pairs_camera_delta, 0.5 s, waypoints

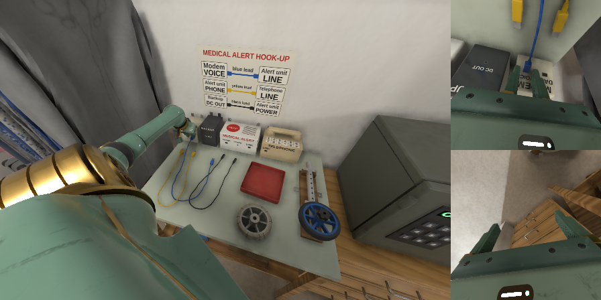R 451 530 364, 0 73 68, -69 -49 53, 110. L -185 -78 863, 14 32 94, -96 -19 21, 24. Base. Head 47 43. Camera 1411, 0 -73 -68

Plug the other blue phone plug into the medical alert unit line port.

R: position x=+0 y=+0 z=+0 | L: position x=+72 y=+53 z=-77 rotation rx=+0.8 ry=-2.8 rz=-3.2 grip=+6 | base forward=+0 left=+0 turn_left=+0.0
